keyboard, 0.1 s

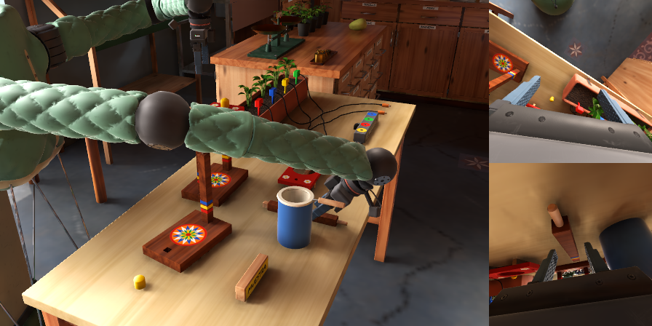R 176 664 1026, -60 74 29, -43 0 -90, 52. L -143 416 1513, 0 100 0, 10 0 100, 110. Base. Camera 697, -1 46 89, 100 1 0

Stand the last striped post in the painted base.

R> f4
